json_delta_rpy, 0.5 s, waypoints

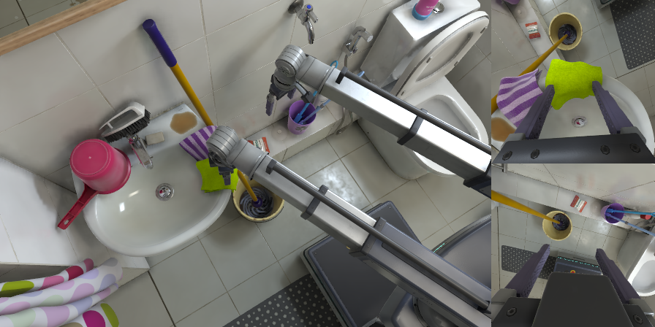R 731 189 905, 0 0 -100, 17 -98 0, 80. L 626 443 905, 0 0 -100, -93 36 0, 66. Camera 356 555 1930, 24 -16 -96, -50 -86 2

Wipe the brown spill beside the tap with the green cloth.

{"right": {"position": {"x": 0.0, "y": -0.4, "z": -10.6}}, "left": {"position": {"x": 0.0, "y": -0.4, "z": -10.7}, "grip": 0.78}}
